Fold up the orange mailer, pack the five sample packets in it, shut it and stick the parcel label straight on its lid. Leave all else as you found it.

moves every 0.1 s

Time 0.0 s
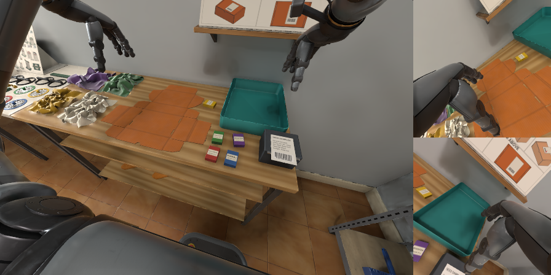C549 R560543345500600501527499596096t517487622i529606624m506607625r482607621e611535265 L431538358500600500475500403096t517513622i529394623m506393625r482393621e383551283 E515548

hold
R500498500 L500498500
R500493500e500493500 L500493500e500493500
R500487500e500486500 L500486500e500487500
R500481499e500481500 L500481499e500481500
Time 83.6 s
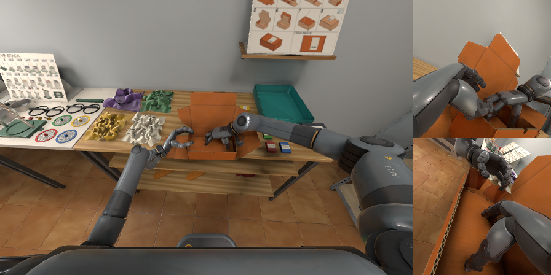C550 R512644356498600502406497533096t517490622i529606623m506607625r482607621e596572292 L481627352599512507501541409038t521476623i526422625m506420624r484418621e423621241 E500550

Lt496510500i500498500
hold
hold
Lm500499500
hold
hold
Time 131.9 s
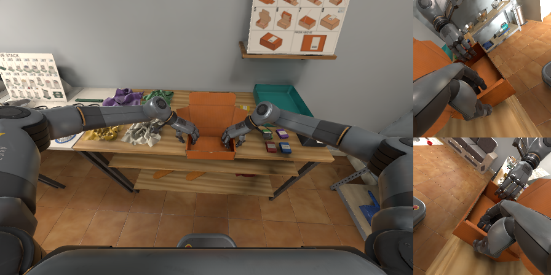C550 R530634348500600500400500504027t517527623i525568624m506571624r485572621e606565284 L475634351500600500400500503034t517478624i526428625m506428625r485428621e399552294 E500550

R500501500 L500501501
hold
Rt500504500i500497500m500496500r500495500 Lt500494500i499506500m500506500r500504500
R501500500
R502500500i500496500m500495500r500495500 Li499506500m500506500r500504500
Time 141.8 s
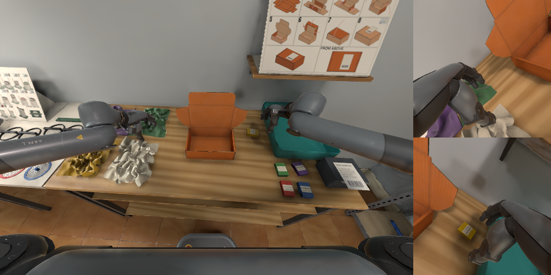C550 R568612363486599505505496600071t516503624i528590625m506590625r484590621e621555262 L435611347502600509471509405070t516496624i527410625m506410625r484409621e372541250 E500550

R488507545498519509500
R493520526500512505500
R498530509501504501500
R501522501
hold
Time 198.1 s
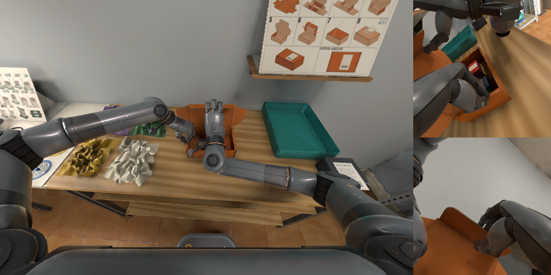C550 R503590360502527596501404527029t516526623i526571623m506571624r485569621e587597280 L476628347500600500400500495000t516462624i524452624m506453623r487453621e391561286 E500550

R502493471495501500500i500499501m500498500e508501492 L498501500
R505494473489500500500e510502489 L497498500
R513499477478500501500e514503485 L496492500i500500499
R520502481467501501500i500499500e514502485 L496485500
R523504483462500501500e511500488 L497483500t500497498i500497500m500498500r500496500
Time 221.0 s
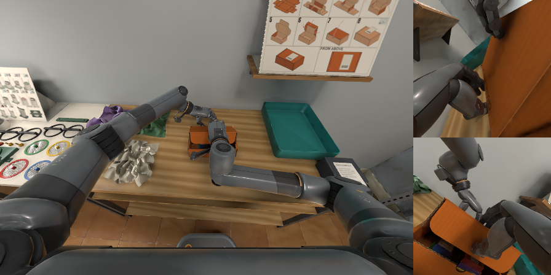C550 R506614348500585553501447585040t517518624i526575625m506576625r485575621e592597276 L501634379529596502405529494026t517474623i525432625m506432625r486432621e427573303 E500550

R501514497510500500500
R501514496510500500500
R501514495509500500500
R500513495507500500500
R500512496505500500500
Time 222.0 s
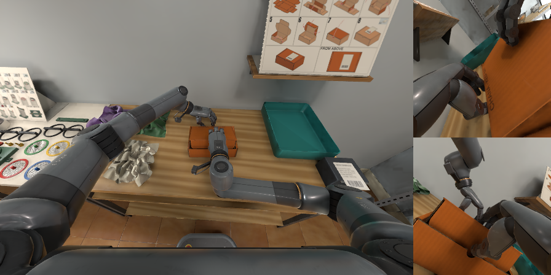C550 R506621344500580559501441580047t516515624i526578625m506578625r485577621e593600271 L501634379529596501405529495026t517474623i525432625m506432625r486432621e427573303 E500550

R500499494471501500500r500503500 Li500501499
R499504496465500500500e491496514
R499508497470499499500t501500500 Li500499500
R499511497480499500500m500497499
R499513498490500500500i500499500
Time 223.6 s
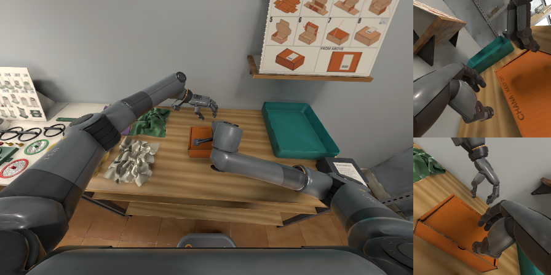C550 R511614343500598518501482598036t517522623i526573625m506574624r485574621e591596278 L501619384529596502405529492046t517484623i526422625m506422625r485422621e427566305 E500550

R549495518510501500500t501510498i499493499m500496499e541484474 L486477497500500504500
R556500516511501500500t500499500i500501500m500499500e543483465 L477484488500502506500
R558500512510501500500e541480461 L471488481500503508500
R559500508509501500500i500504501m500501501e538476458 L468491478499503509500
R559500505508501500500m500501500e534472456 L468492478499503509500
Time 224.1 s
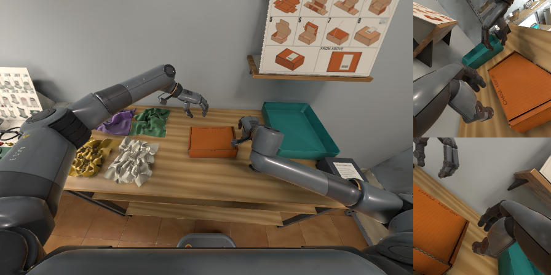C550 R539613351501594534502466594035t517522623i526573625m506573625r485574621e613586259 L487612377517599502402517495046t517485623i526422625m506422625r485421621e412559301 E500550

R559500504508501500500e529469457 L468492479499503508500
R560501503507501500500 L468492479499503508500
R559501496507501500500 L468492478499503509500
R556500488507501500500e514464456 L470493480499503508500
R549501482505501500500e510457464 L482496487500502505500
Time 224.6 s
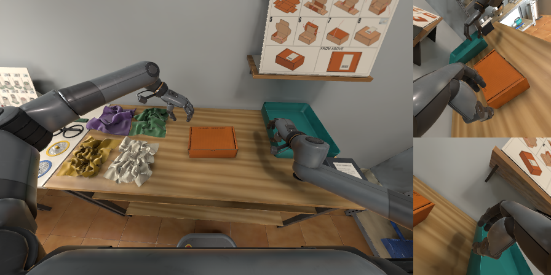C550 R571613350501588547503453588036t517521623i526573625m506573624r485574621e625567235 L469608365501600500400501500046t517485623i526422625m506422625r485421621e398553293 E500550

R542501479504501499500e506455470 L494498496
R539502479504501500500e501471467
R539503478504500501500 L501500501499500500500
R543502476505500500500 L501500500
R549500473505501500500
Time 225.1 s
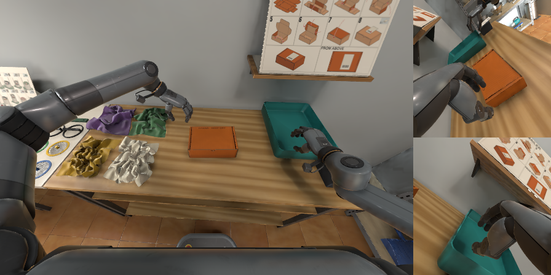C550 R596613336501584554502446584036t517521623i526573625m506573624r485574621e624559213 L468607364500600500400500501046t517485623i526422625m506422625r485421621e397552292 E500550

R552500471505502500500
R550501468506501500500
R545503464507501500500
R538504457507501500500
R532503451508500500500
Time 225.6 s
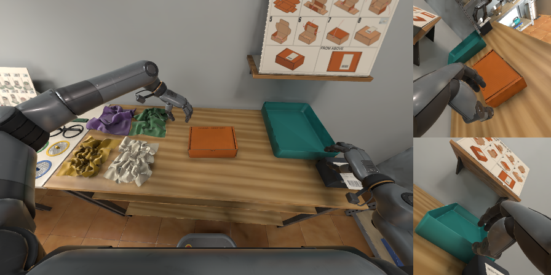C550 R621614315503578563503437578036t517521623i526573625m506573624r485574621e601583184 L468607364500600500400500501046t517485623i526422625m506422625r485421621e397552292 E500550

R529503448508500500500
R529504448508501500500
R528506448510501500500e454521493
R526507448512501500500e460520500
R523510452513501500500e471517504
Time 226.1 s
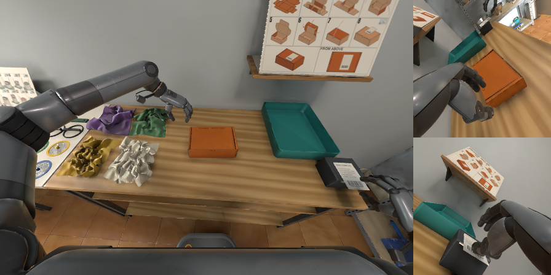C550 R636617286505565576504424564036t517521623i526573625m506573624r485574621e573597177 L468608364500600500400500501046t517485623i526422625m506422625r485421621e397552293 E500550

R520513459512500500500e482514507
R513519481507500500500
R506523503
R501517510
R500506506500500500500
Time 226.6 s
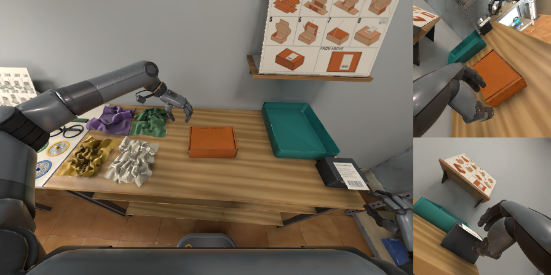C550 R641626280505558582504418557036t517521623i526573625m506573624r485574621e569603181 L468608364500600500400500501046t517485623i526422625m506422625r485421621e397552292 E500550

hold
hold
hold
hold
hold
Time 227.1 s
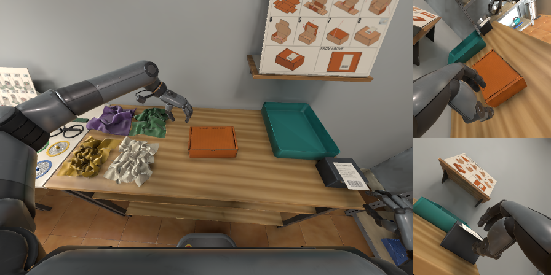C550 R641626280505557582504418557036t517521623i526573625m506573624r485574621e569603182 L468608364500600500400500501046t517485623i526422625m506422625r485421621e397552292 E500550

R500499499
R500499499
hold
hold
R500505514
R500509526
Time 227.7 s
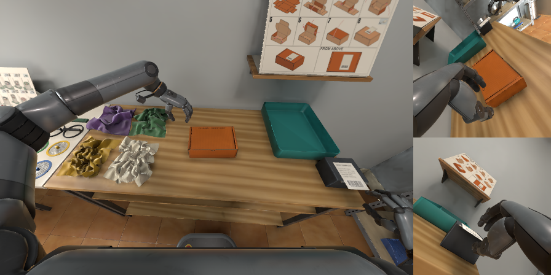C550 R641627282505557582504418557036t517521623i526573625m506573624r485574621e570604183 L468607364500600500400500501046t517485623i526422625m506422625r485421621e397552293 E500550

R501506526
R502502520
R501500518
R500499517
R500499510
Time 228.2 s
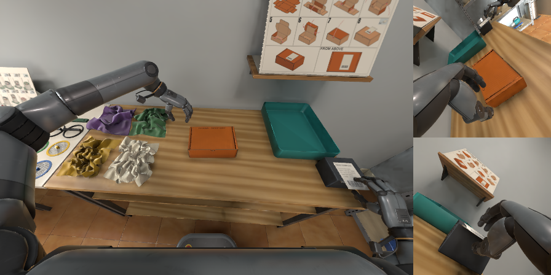C550 R641628294505557582504418557036t517521623i526573625m506573624r485574621e574607189 L468607364500600500400500501046t517485623i526422625m506422625r485421621e397552293 E500550

hold
R500500500
hold
hold
hold
Rt500505500i499494500m500495500r501494500
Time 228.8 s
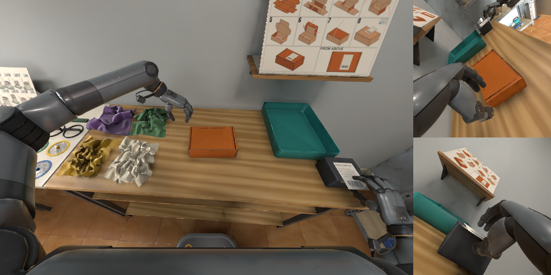C550 R641628295505557582504418557036t517521623i526573625m506573624r485574621e575608189 L468608364500600500400500501046t517485623i526422625m506422625r485421621e397552292 E500550

hold
Ri499494500r501494500
Rt500504500i499494500m500495500r501494499
Ri499494500r501494500
Rt500503500i499494500m500495500r501494500
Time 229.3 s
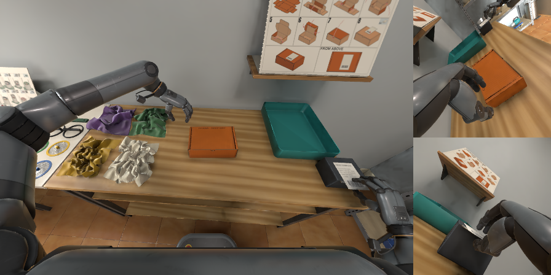C550 R641628295505557582504418557021t517527623i525564625m506566624r486564621e575608189 L468608364500600500400500501046t517485623i526422625m506422625r485421621e397552293 E500550

Rt500503500i499494499m500495500r500495500
Rt500504500i499494499m500495500r501494500
Rt500504500i499494500m500495500r501494500
Rt500504500m500495500r501494500
Rt500504500i500495500m500495500r501494500
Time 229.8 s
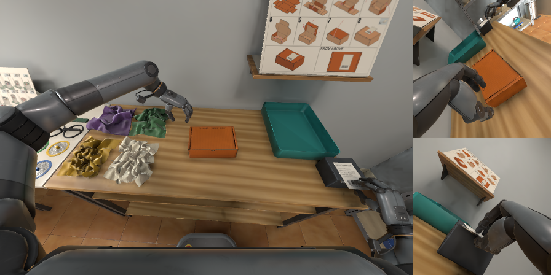C550 R641628295505557582504418557007t517533623i524555625m506557625r487554621e574608189 L468608364500600500400500501046t517485623i526422625m506422625r485421621e397552293 E500550

Rt500504500m500495500
Rt500505500i500498500m500495500
Rt500504499i500497499m500499500r500497499
Rt501513495i499491496m500498498r500496498
Rt502521491i499486493m500495496r500495498
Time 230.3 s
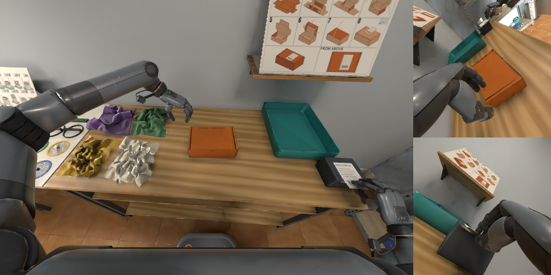C550 R641628295505557582503418557000t517538623i524553625m506554624r487551621e575608189 L468608364500600500400500501046t517485623i526422625m506422625r485421621e397552293 E500550

Rt503522490i499485493m500493496
Rt503520491i499484493r500495498
Rt503520492
Rr500494497
hold
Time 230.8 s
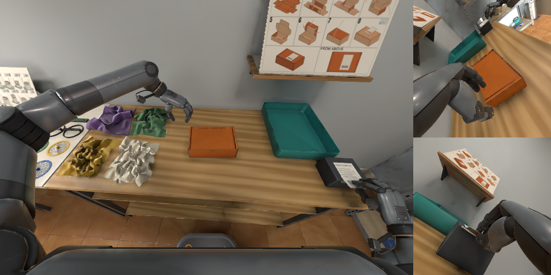C550 R642628295505557582503418557000t517539622i524552624m506553623r487551621e575608189 L468608364500600500400500501046t517485623i526422625m506422625r485421621e397552293 E500550

R500498498
R500490496
R500484494
R499481491r500497499
R499481490
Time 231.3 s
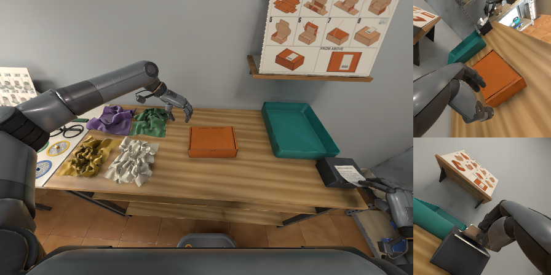C550 R641621292505557582504418557000t516540622i524551624m506553624r487547619e575605186 L468607364500600500400500501046t517485623i526422625m506422625r485421621e397552293 E500550

R499483490
R500484490
R500484489
R499482488
R499479486e496492490
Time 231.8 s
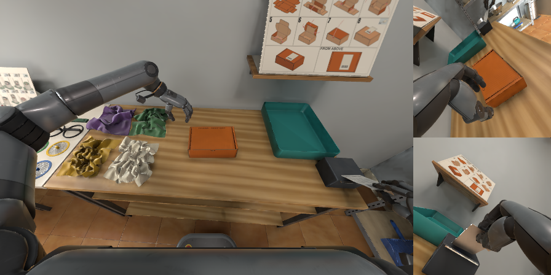C550 R641611286505558582504418557000t516540622i524551624m506553624r487547619e574600180 L468608364500600500400500501046t517485623i526422625m506422625r485421621e397552293 E500550

R496478492
R491479504
R485483517
R479488530
R475491537500499500500
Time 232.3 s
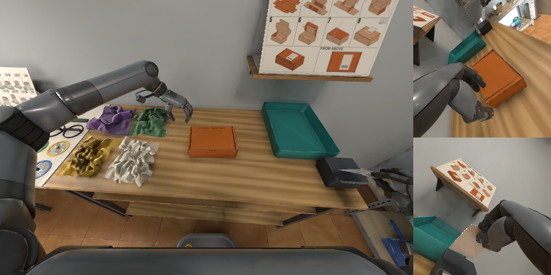C550 R633602294505558582504418557000t516540622i524551624m506553624r487547619e573598178 L468607364500600500400500501046t517485623i526422625m506422625r485421621e397552293 E500550

R473493539
R473494539
R474495539
R474496539
R473496539
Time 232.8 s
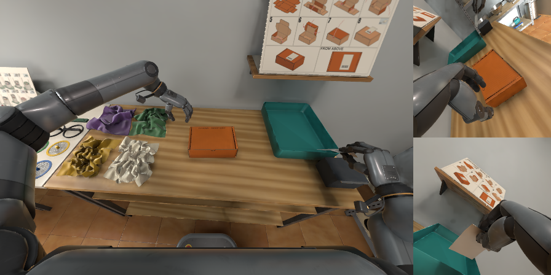C550 R619599316504557582503418557000t516540622i524551624m506553624r487547619e580601184 L468607364500600500400500501046t517485623i526422625m506422625r485421621e397552293 E500550

R472496538500499500500
R470497535t504518492
R467498532
R463498528
R460499526
